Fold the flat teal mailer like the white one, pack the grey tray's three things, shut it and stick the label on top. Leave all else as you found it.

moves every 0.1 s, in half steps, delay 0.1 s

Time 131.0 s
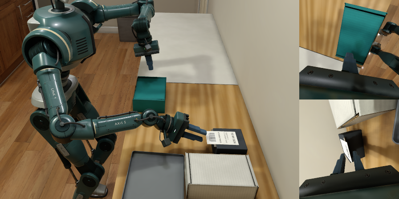C533 R553680472594534496466594502024e428659454 L501661572520598499402520504000e494610647

R518490498
R506484500
R500486500
hold
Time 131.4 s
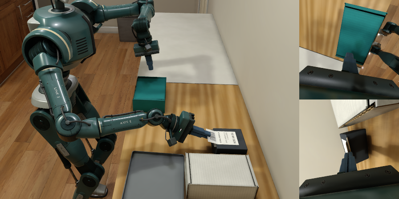C533 R557678472594534496466594502000e432658455 L501661572520598499402520504000e494610647

hold
hold
R492484501
R484464501
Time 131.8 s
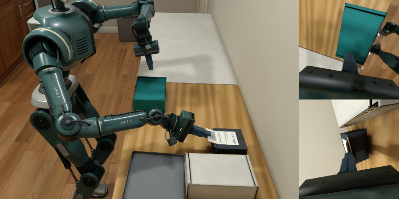C533 R557678472594534496466594502000e432658455 L501662572520598499402520504000e494610647

R481436500e491466473
R482422508500496500500
R466428538501478497500
R448448574503458497500
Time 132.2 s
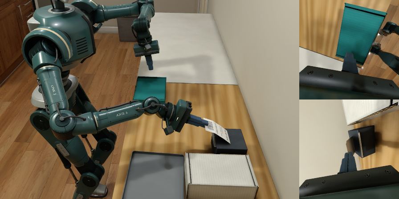C533 R552663475594533502467594500000e429650449 L501662572520598499402520504000e494610647

R436472595505444496500
R434490602504440494500
R448500578504452494500
R466500549503470497500
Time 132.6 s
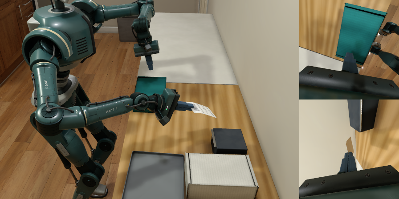C533 R540659492588531535471595491000e423640442 L501662572520598499402520504000e494610647

R477500533503480497500
R480500530501482497500
R481500525502484499500
R482502527502484499500e499492498
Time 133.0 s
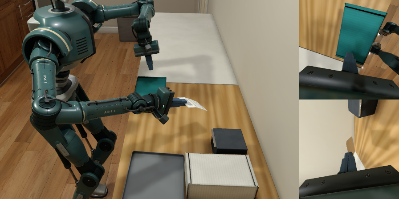C533 R535659499583528549474596488000e422632440 L501661572520598499402520504000e494610647

R480502530502482499500e494518502
R475502538501476497500e492538507
R457502562501464497500e489554512
R439500583504450494500e495558516
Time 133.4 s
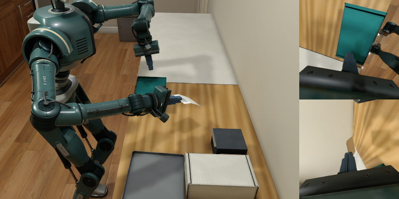C533 R529660506574527561477596486000e421634440 L501661572520598499402520504000e494610647

R426500596506440494500e504554520
R420498602506436494500e516550524
R417500605504434494500e530544528
R416502603504434494500e540538531
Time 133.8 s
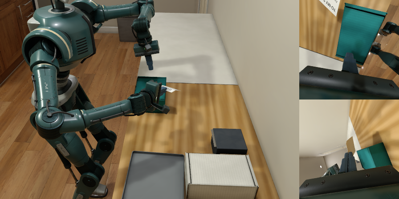C533 R513659527542522588488598482000e422645444 L501661572520598499402520504000e494610647

R429510597504444494500e545536536
R445518588505456496500e546534538
R468526569501474497500
R491528549
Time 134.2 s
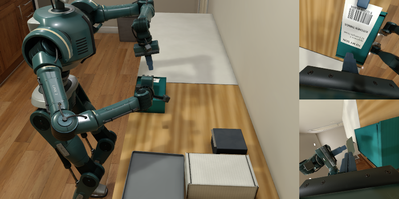C533 R499662546508517598498599483000e430653451 L501662572520598499402520504000e494610647

R501520527500498500500
hold
hold
hold
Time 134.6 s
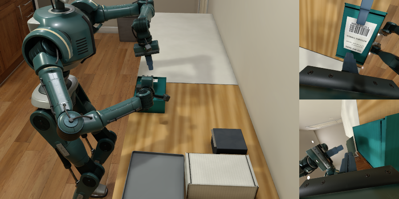C533 R499665551506517598499598483000e434656455 L501661572520598499402520504000e494610647

R501518502 L499516498500502500500
R501534504 L501534496
R503542501 L501546496500502500500
R501540497 L501544496499502498500
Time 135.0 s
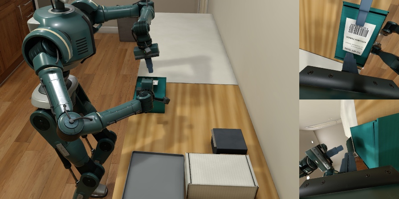C533 R499670551506517598499598483000e433658455 L501666571520598499402520505000e494612647

R501538496 L499540496
R500530494 L499534496500502500500
R501516496 L499534498e501512496
R499504498 L499538498e501510496
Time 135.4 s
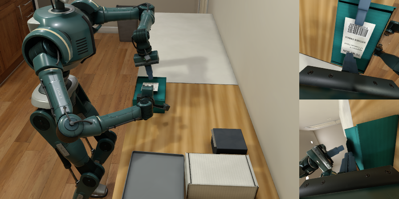C533 R499677550506517598499598483000e432661457 L501675570521598499402521506000e495617646

R500500500 L500536500e500512500
L500528500e499516498
L501520502
L500516500
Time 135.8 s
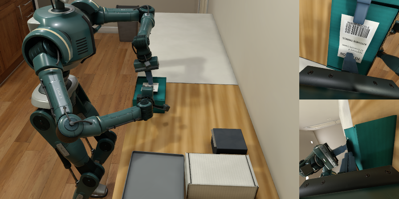C533 R499677550506517598499598483000e432661457 L501681570521598499402521506000e495619646

L500516500
hold
hold
R500502500501500502512
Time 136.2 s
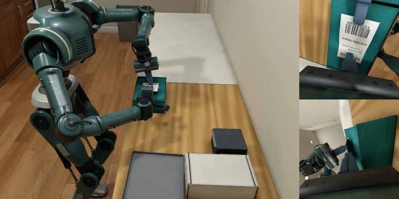C533 R499677551506517598500598483000e432661457 L501681570521598498402521506000e494620646

hold
hold
hold
R501498491
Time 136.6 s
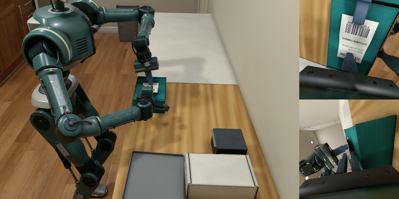C533 R499677551506517598499599483012e432661457 L501681570521598498402521506000e494620646

R499496479
R499490458
R498484435e479474469
R496466436500500500540 L502508506
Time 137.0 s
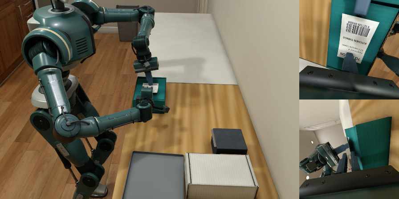C533 R499675545506517598499599483012e430660456 L501681569521598498402521506000e495620646

R498440450500500500540 L500498506
R500420460500500500540 L500488494
R498412463500498500535 L499478473
R498418463 L498482454
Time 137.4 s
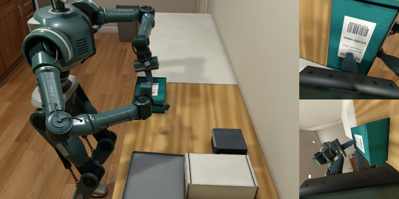C533 R498662534506517598499598483039e427653449 L501680569520598498402520506000e495620645

R498436469500500500500 L496496449
R498460482 L498510461
R499482492 L500520481
L501522496
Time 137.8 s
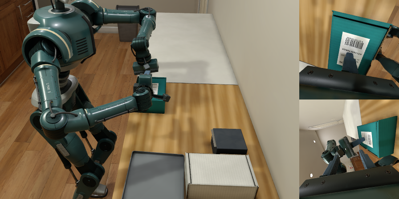C533 R498651528506518598499598482060e425646445 L500679560520598499402520506000e496619636

L501520502
L501516502
hold
L501508502
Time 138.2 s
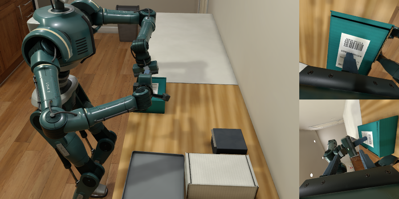C533 R498650528506518598499598482060e425646445 L500681560521598498402521506000e496621635

L501498502
L499488490
R500498500 L498478469
L497482453
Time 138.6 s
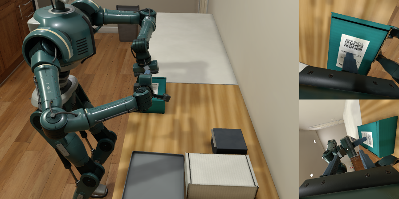C533 R498651528506518598499598482060e425646445 L500680558520598499402520506000e497620635

L497496446
L497512459
L496520476
L497522490506502498500
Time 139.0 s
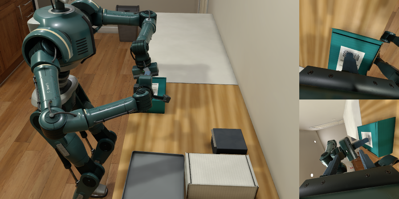C533 R498651526507517598499598483059e425646445 L500679549520598495402520505000e497620627

L499520496
L499516498
hold
hold
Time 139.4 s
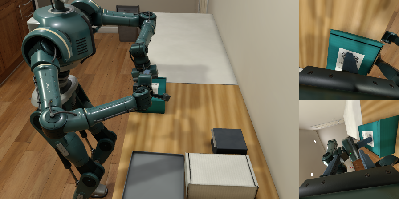C533 R498650528506517598499599483060e425646445 L500681549521598497402522505000e497621625

hold
R499498479e493486492 L500508500
R498492454 L498500501
R498486435 L498482501
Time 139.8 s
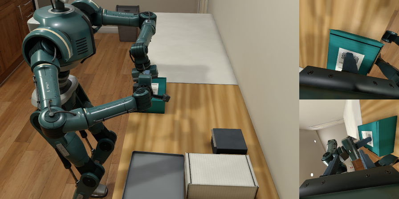C533 R498650525506517598499598483060e425645445 L500681549521598498402521506000e497621625

R495484434 L499458504
R496484444 L500430519
R497488459 L501414535500500500540
R499494479 L498406545500500500540
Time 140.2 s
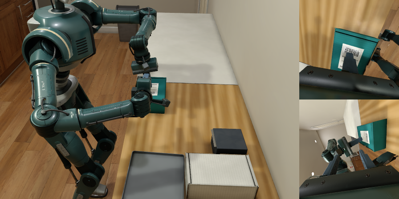C533 R497647513506518598499598482060e421641442 L500671551521598498402521506000e497617626

L492408547501500502540
R500500500 L490424539501500502540
L492444528500500500540
L496470514500500500533
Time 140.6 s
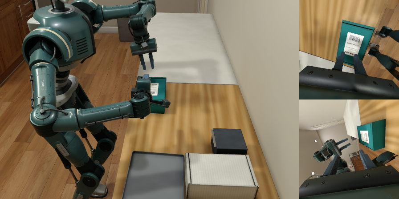C533 R497646511506518598499598482060e420641442 L498653560521598498402521506032e496607635

hold
L500500500
hold
hold
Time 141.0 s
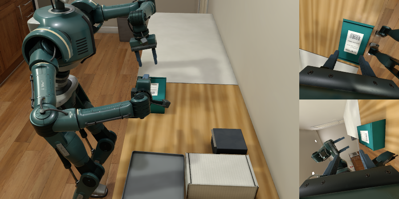C533 R497646511506518598499598482060e420641442 L498650561521598498402521506060e496606637

hold
hold
hold
hold
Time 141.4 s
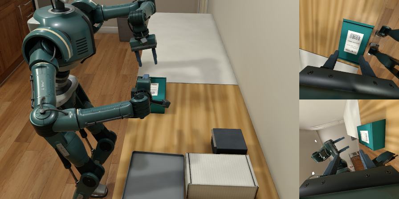C533 R497646511506518598499598482060e420641442 L498650561521598498402521506060e496605637

hold
hold
hold
hold
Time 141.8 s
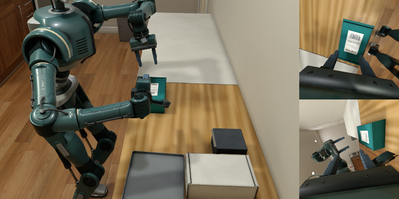C533 R497646511506518598499598482060e420641442 L498650561521598498402521506060e496606637

done
